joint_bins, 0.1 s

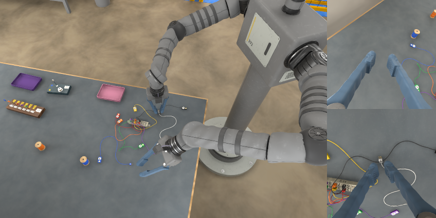R joints 67 12 -73 77 104 -114 17, 573 -6 35, 0 4 -100, -99 16 0, 13. L joints 110 49 -126 97 -144 46 64, 732 319 186, 77 0 -64, 0 -100 0, 26. Camera 730 610 1016, -16 -52 -84, -95 31 -2

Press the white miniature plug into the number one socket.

124 130 132 129 125 135 121 27 128 128 128 128 128 128 128 53
